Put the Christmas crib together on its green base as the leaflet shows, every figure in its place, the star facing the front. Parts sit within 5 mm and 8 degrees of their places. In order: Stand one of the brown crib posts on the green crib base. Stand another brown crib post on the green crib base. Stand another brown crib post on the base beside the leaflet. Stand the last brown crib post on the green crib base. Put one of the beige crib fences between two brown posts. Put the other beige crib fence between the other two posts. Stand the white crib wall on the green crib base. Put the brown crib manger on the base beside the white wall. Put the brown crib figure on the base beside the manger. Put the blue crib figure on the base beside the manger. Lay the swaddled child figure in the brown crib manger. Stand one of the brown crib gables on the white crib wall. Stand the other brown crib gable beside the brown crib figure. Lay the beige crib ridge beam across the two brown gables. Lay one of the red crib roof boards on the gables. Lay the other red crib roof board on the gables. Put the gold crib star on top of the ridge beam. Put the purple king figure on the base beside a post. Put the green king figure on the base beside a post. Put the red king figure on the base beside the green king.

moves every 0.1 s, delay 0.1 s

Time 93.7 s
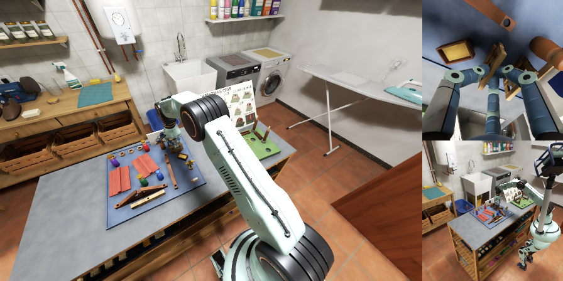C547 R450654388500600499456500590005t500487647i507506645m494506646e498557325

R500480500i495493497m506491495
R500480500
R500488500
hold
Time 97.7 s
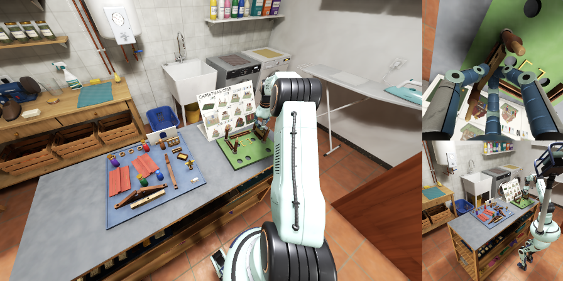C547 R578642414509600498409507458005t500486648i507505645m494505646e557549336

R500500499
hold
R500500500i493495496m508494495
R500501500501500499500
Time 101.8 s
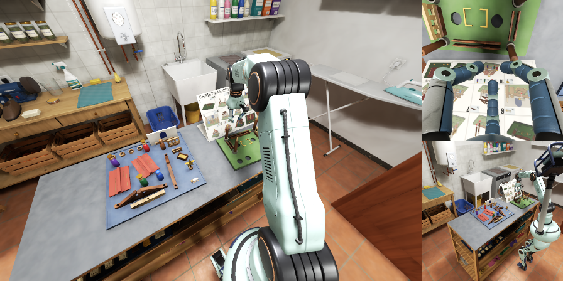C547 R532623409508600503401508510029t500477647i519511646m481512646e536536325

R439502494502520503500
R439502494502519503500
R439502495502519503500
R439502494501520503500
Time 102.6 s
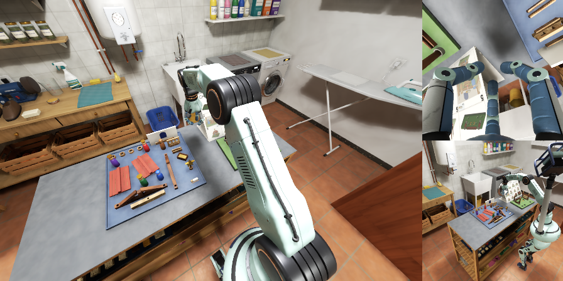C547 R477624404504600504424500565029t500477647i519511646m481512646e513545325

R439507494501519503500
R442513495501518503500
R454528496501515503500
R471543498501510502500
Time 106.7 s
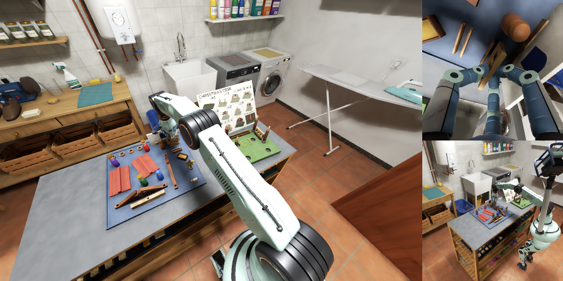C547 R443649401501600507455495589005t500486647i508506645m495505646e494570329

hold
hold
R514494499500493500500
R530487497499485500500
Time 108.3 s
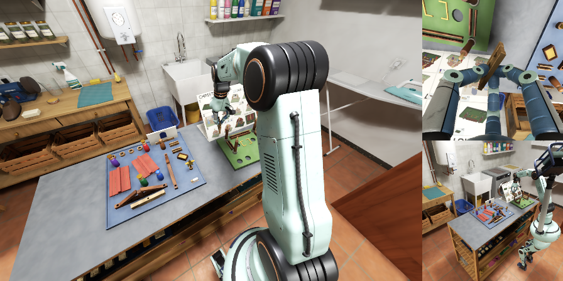C547 R515614394498600504401499486005t500486647i508505645m495505646e532525312

R540512496499480498500
R521543498500489499500
R508557500500496499500i497496497m505491495
R502558501500499499500
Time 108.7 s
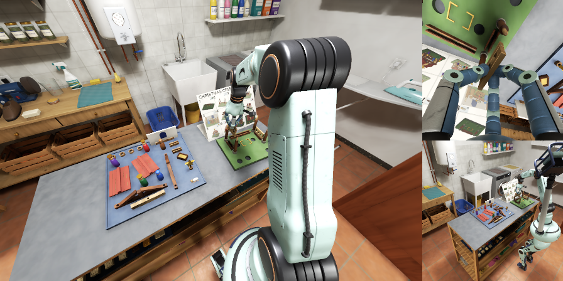C547 R530624393498600503408499462005t500486647i508505645m495505646e538524311

R500548500
R500534500
R500518499
Rt499510495i498497499m505492496
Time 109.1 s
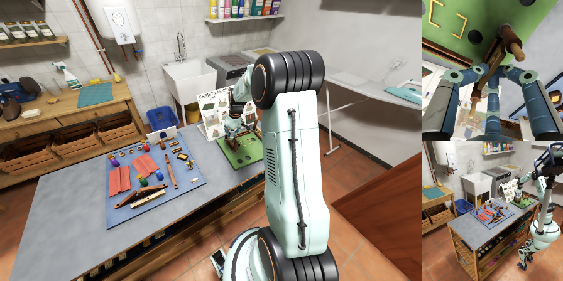C547 R530642393499600502408500461005t500485647i508505644m495504645e537530319

hold
hold
R500500500500500499500
R499501500501500498500
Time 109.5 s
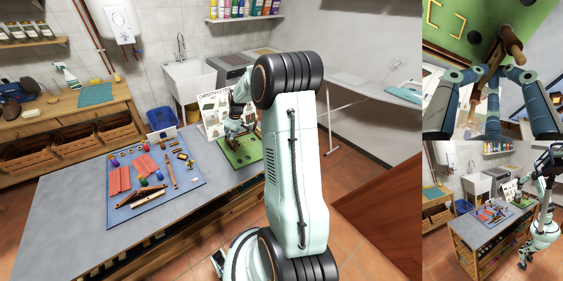C547 R530643393499600503408500461005t500486647i509505645m495505646e537531320

R499502500501500497500
R499503500501500497500
R499503500501499497500
R499504500501499497500
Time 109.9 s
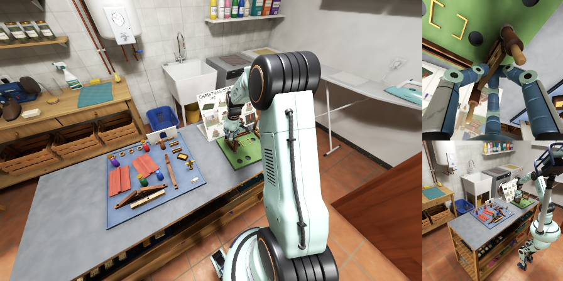C547 R530644393503600504408504461005t500486647i509505645m495505646e536531320

R499505500
R500505499500500499500
R501505500
R500506500
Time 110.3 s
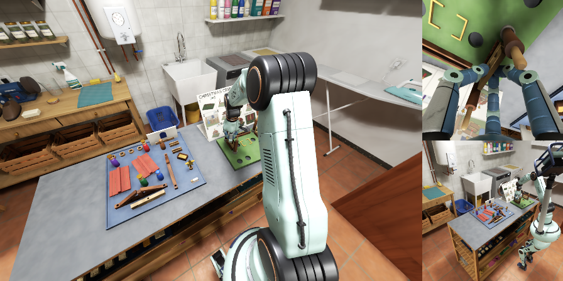C547 R530646392505600505408507460005t500486647i509505645m495505646e535531320

R500506500
R500505500t500509496i494496497m507494495
R500505500
R500506500
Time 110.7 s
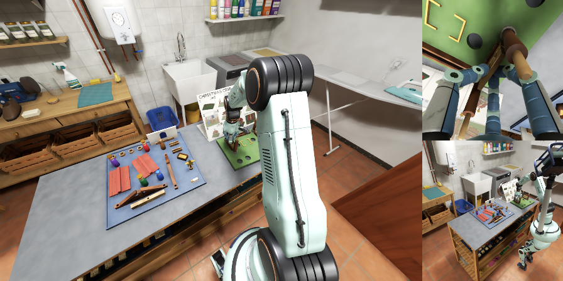C547 R530648393505600505408507460005t500486647i508505645m495505646e535532321

R500506500
R500504500
hold
hold
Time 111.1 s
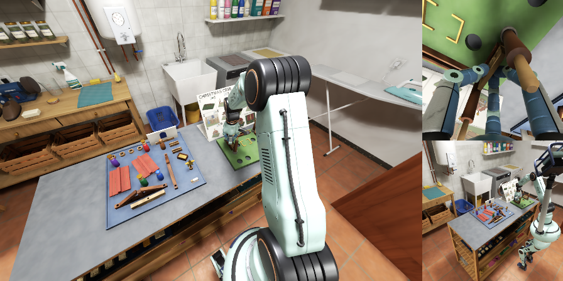C547 R530650393505600505408507460005t500486647i508505645m495505646e535533322

Rt500506497i497497498m505495497
Rt500501499i499499499m501499499
Rt500498500i501501500m499501500
Rt500497500i503502500m497502500
Rt500494499i506503500m492504500
Rt500491499i509504501m486507500
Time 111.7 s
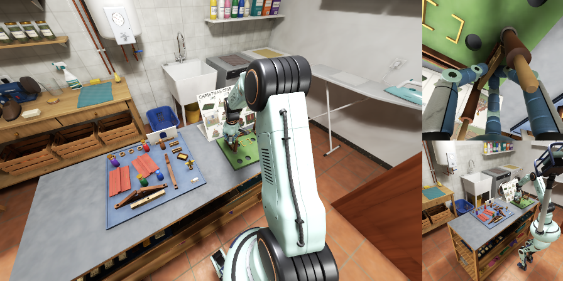C547 R530650393505600505408507460009t500483647i509506645m494506646e535533322

Rt500495500i508504502m488505501
Rt500499500
R500497500i503502501m497500501
R500486500
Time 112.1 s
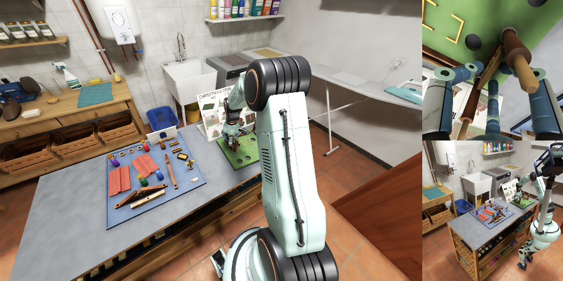C547 R530650393505600505408507460029t500476647i518510646m481512646e535533322

R494476501500503500500
R479474503501509502500
R463478506502515504500
R451488508503520505500
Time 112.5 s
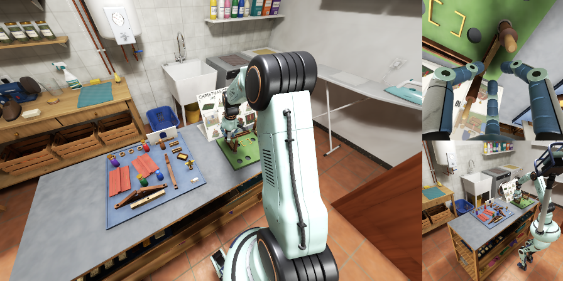C547 R526642393504600506406506466030t500477646i519511647m480511647e534530319

R444495509503523505500
R442498509503524506500
R442499509503524507500
R442499508503524507500
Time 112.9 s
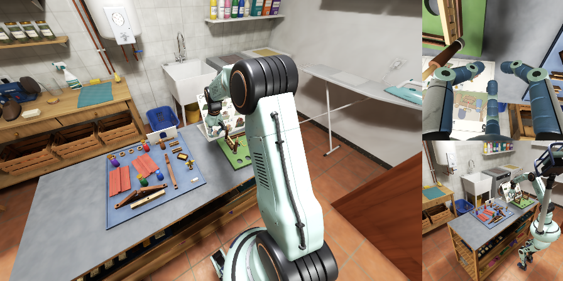C547 R503638397500600509400500499030t500477646i519511647m480511647e526533319

R441499508502524508500
R442498509502524508500
R443498510501524508500
R443499509501523509500
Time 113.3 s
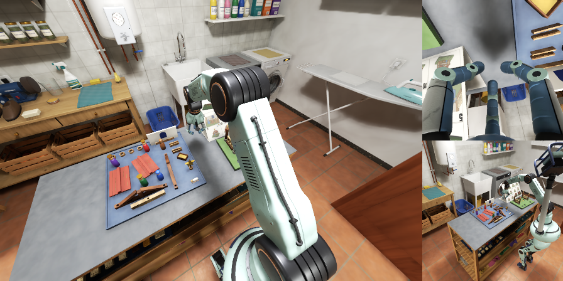C547 R480637400495599513405491531030t500477646i519511647m480511647e515539322

R441499509501524509500
R441498509501524509500
R443499509501523509500
R445499509500522509500
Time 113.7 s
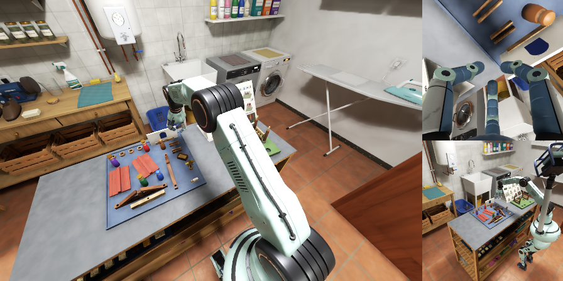C547 R451636405488598517427480566030t500477646i519511647m480511647e504550325

R449499509500520509500
R461499507500515507500
R473499505500511505500
R486500502
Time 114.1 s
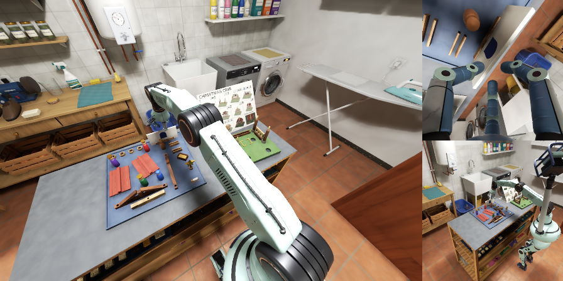C547 R430636408483596521452473584030t500477646i520511647m480511647e494566327

hold
R501500501500500501500
R501500501
hold
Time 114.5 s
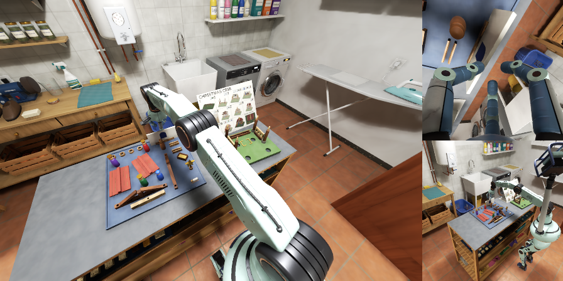C547 R426636409482596522457472586030t500477646i520511647m480511647e492570328

R500503500
R500513500
R501522500500501499500
R501523501
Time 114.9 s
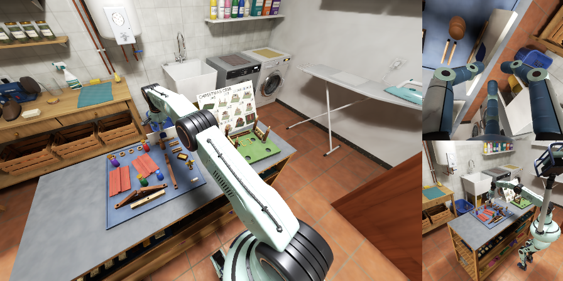C547 R426637409482596522457472586030t500477646i520511647m480511647e492571328

R500518500500500500500
R500509500
hold
hold
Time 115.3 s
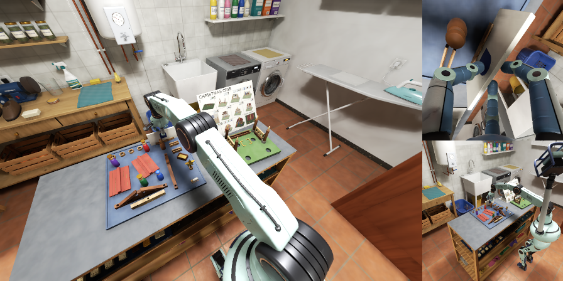C547 R426646409483596522457473586030t500477646i520511647m480511647e492573329

Rt500505500i496497500m505497500
hold
Rt500505500i495497500m505497500
Rt500505500i495497500m505497500
Rt500505500i495497500m505497500
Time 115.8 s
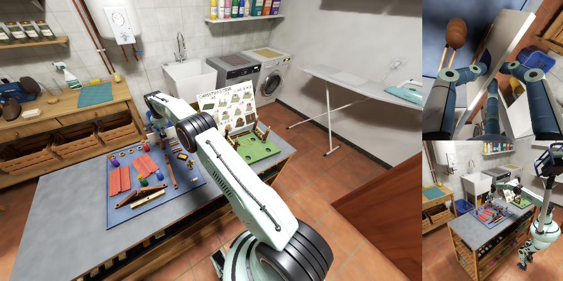C547 R426646409482596522458473586020t500482646i516509647m485509647e492573329

Rt500505500i495497500m505497500
Rt500499500i495497500m506497500
Ri494496499m506496499
Ri494496499m507496499
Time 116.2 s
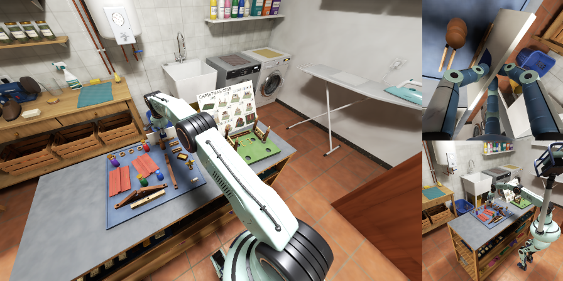C547 R426646409482596522458473586012t500485647i511507648m489507648e492573329

Ri494496499m505496499
Rt500506498i495497497m505496497
Rt500509496i491494493m509494493
Rt500512495i488493491m513492491
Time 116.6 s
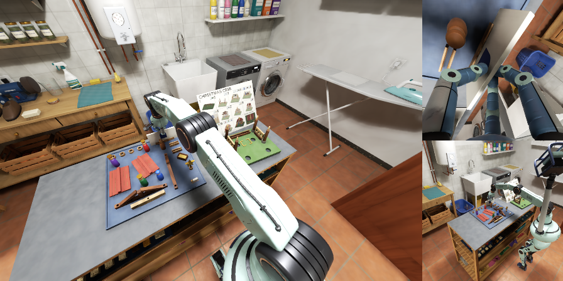C547 R426646409482596522457473586006t500483647i507504647m494504648e492573329

hold
R500498500m512493492
R500491500
R500483500
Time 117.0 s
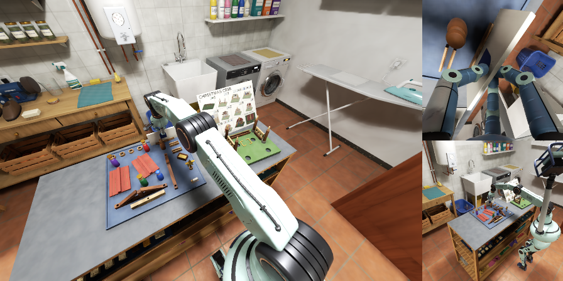C547 R426645409483596522457473586004t500484647i506504646m494504647e492573329

R500479500
R499480500
R500489500
Rm511493492
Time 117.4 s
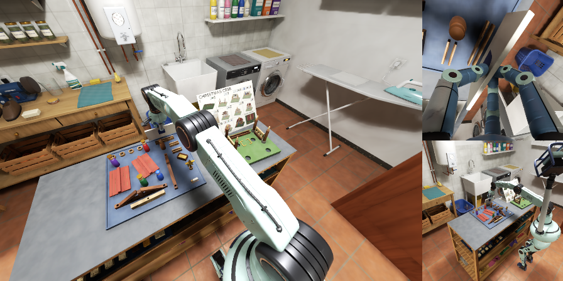C547 R426637409482596522458472586004t500484647i506504646m495504646e492571328

hold
hold
R500486500
R504471499
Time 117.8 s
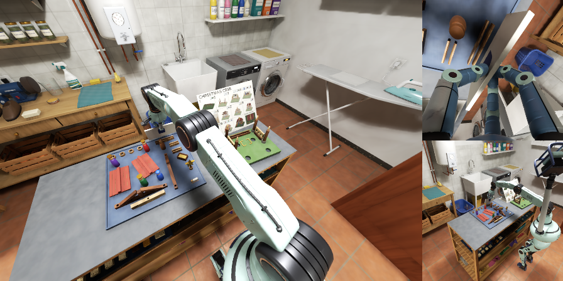C547 R426637409483596522457473586004t500484647i506504646m494504646e492571328

R521466495499500500500
R539469490498501499500
R552474487498501499500
R557481485497500499500
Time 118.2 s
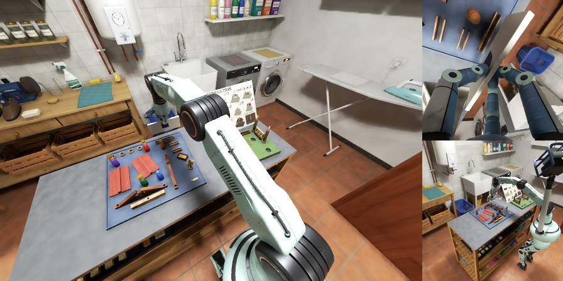C547 R435624407483596521458474587004t500484647i506504646m494504646e498556325

R558484485497500498500
R559484485497501498500
R559483486496501498500
R559483488496501498500
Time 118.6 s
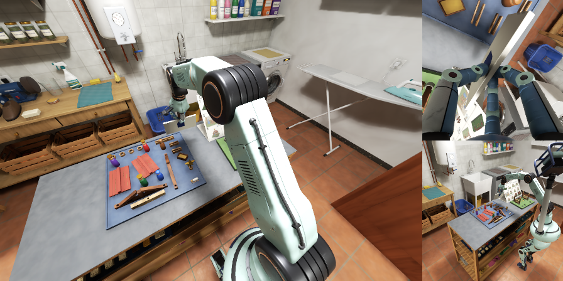C547 R464616399484597518459477588004t500484647i506504646m494504646e513535316

R559484493497501498500
R559484498497501498500
R560483504497501498500
R559483509497500498500
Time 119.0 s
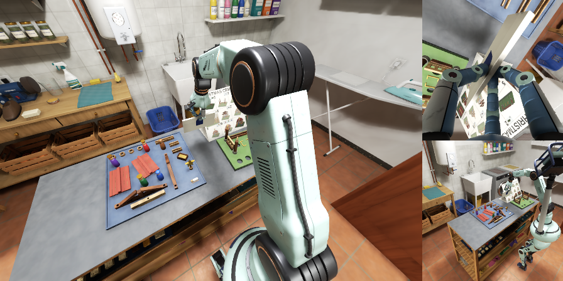C547 R486610397486598514459481589004t500484647i506504646m494504646e526525310

R558483515496500498500
R556484519496501498500
R556485522497501498500
R555485523498501498500
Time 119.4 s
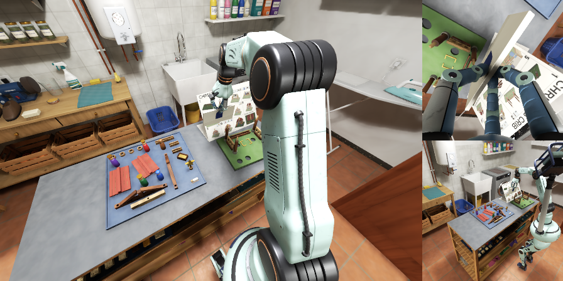C547 R515601403488599509460487591004t500484647i506504646m494504646e535525312

R556485523498501498500
R555488523498501498500
R552504521498501498500
R544523518498501499500
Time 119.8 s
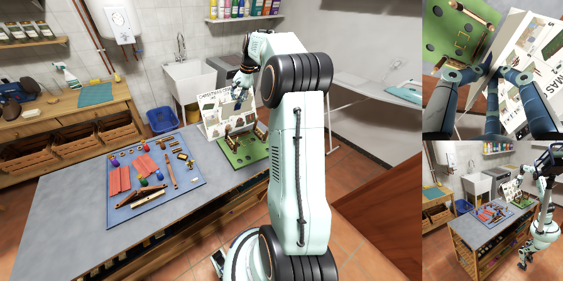C547 R539596414490599506461491591004t500484647i506504646m494504646e543532322

R526542511499500499500
R510555505
R501559501
R499556499
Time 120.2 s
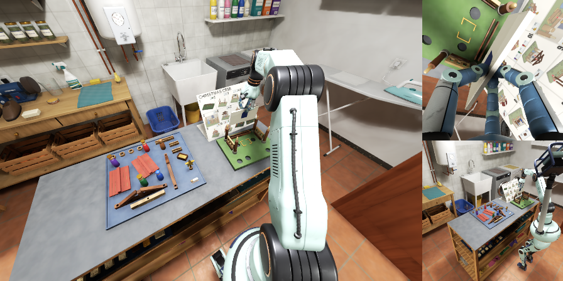C547 R549616418491600504461493592004t500484647i506504646m494504646e548539329

R500546499
R500533499
R499517500
hold
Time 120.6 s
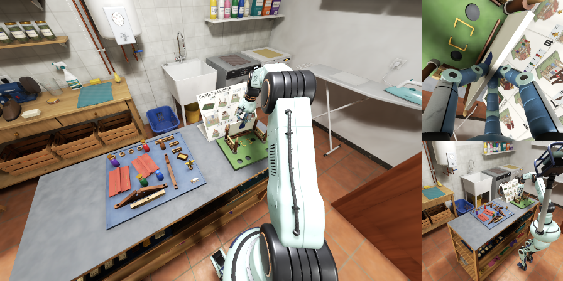C547 R549634417491600504461493592004t500484647i506504646m494504646e548543332

R500500499
hold
hold
R500501500498500500500
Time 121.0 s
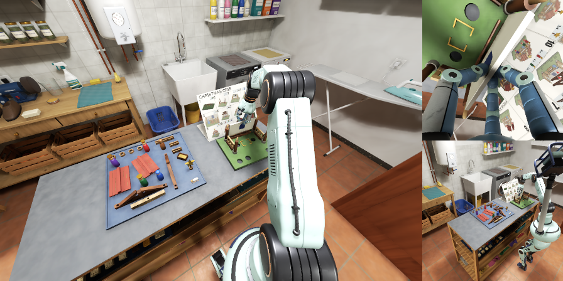C547 R549634417491600505461492592004t500484647i506504646m494504646e548544333

R500502500497500499500
R500504501497499499500
R500504501497499499500
R500505500
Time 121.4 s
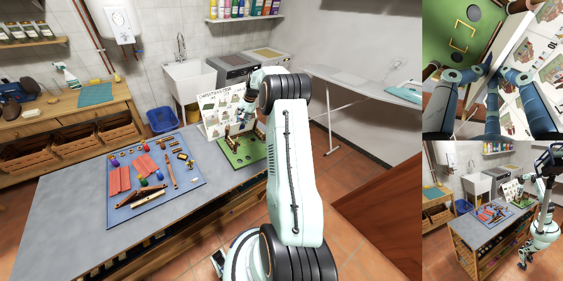C547 R549635417492600501460496592004t500484647i506504646m494504646e548546334

R500505500
R500506499
R500506500
R500505500
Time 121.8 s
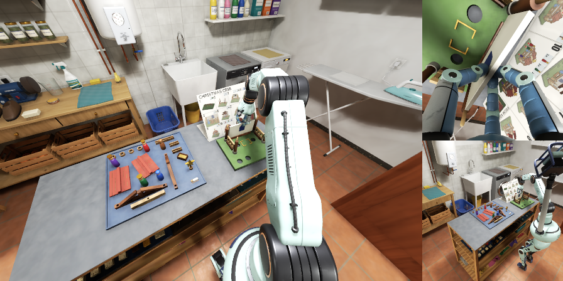C547 R549638417493600499460498592004t500484647i506504646m494504646e548547336

R500505500
R500505500
R500505500
R500505500
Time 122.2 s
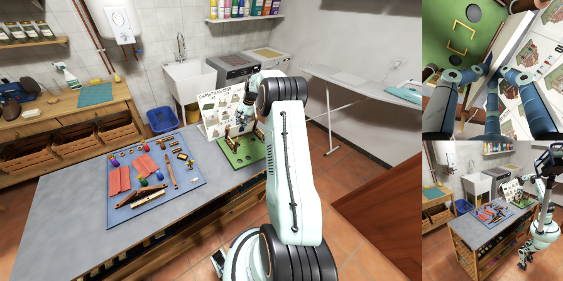C547 R549640417493600500460498592004t500484647i506504646m494504646e548548336

R500504500
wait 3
Rt500507497i493496496m507496496
Rt500501499i499499499m501499499
Rt500498500i501501500m499501500
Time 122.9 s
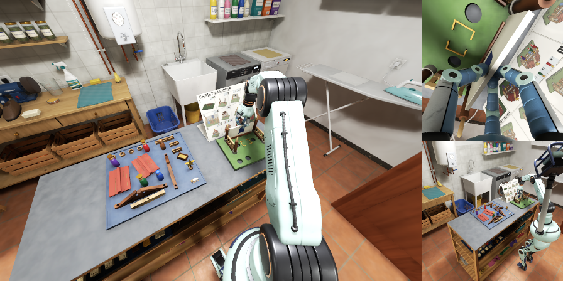C547 R549642417493600500460498592004t500484647i506504646m494504646e548549337

Rt500496500i503502500m497502500
Rt500493500i509505500m490505500
Rt500482499i519511500m480511500
Rt500485499i520511500m480511500
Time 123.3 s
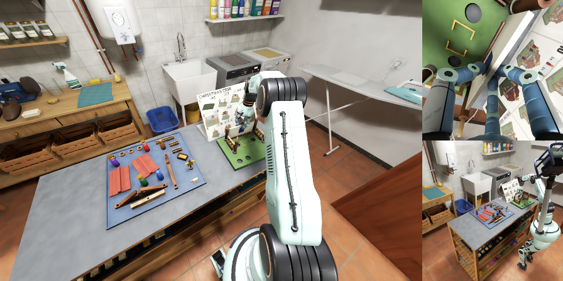C547 R549641417493600500460497592018t500477647i512507646m488507646e548549337

Rt500492499
Rt500499500i507504500m493504500
hold
R500495500
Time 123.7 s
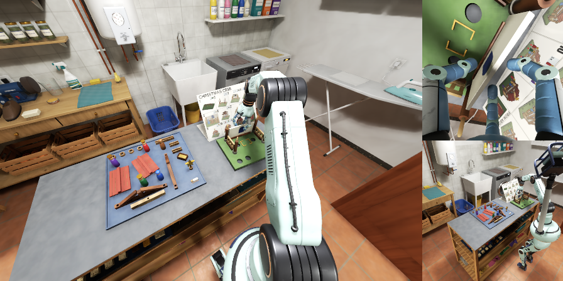C547 R549641417493600500460498592052t500465646i529517646m471517646e548549337

R500484500
R500469500
R498455499
R491451495
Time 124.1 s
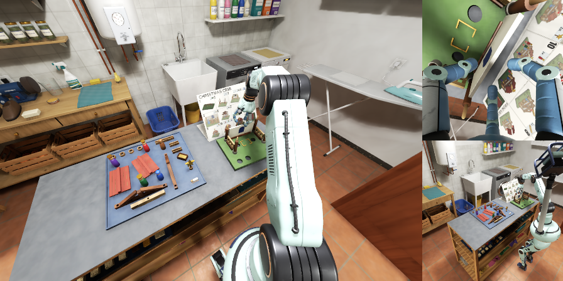C547 R549632417493600500460497592052t500466646i529517646m470517646e548546335

R474460488500501499500
R458477481499503499500
R448499477499504499500
R446514475499504499500
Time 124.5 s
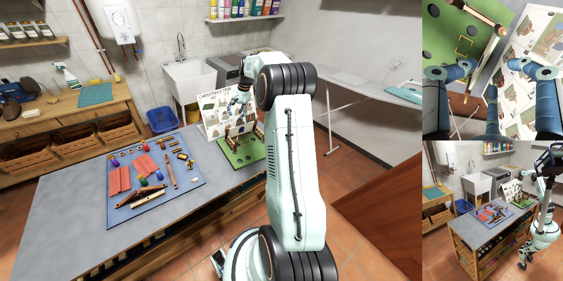C547 R536618411494600500463498593052t500466646i529517646m470517646e543538328

R447519475500503499500
R446519475500503499500
R445518475499504499500
R447519476499504500500
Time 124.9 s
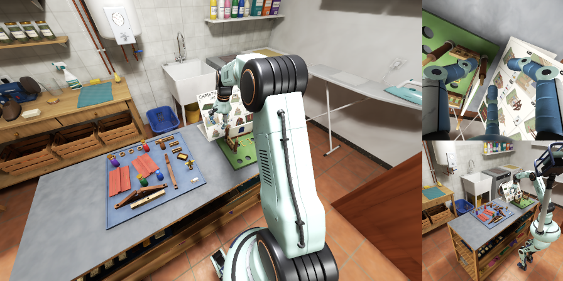C547 R512626400496600500468499595052t500466646i529517646m470517646e532533321

R447519476500504500500
R447519475500504499500
R446519475500503499500
R445519475500503500500
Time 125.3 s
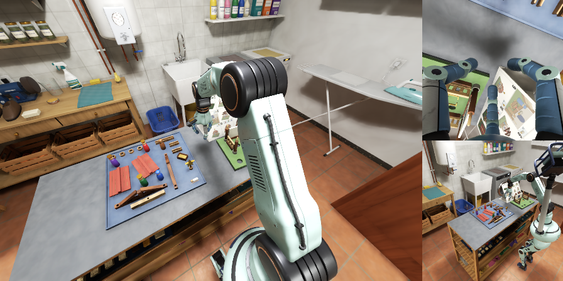C547 R492633391498600500473500596052t500466646i529517646m470517646e522533318

R446519475500504500500
R448521476499504499500
R453526478499503500500
R463529484500502500500
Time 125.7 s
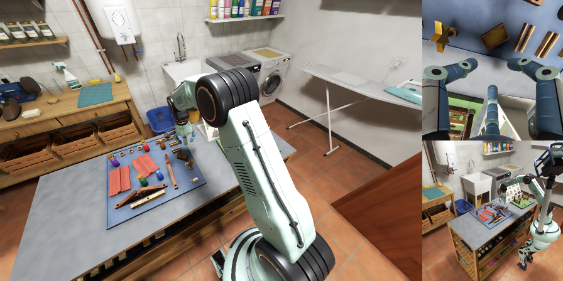C547 R466643379500600499479501598052t500466646i529517646m470517646e510537317

R479531491
R493525497
R500512499
hold
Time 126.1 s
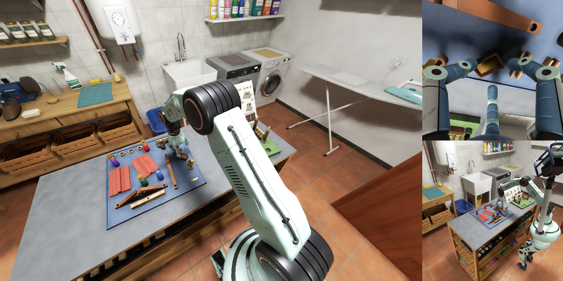C547 R458655375501600499480501598052t500466646i529517646m470517646e503544318

R500500500
hold
R500503500
R500511501
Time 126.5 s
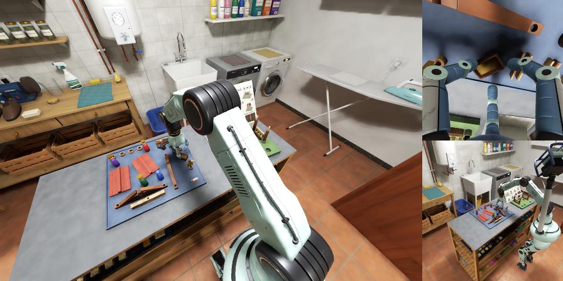C547 R458655375500600499480501598052t500466646i529517646m470517646e502545319

R500517501
R500517501500501501500
R500513500
R501507500500500500500
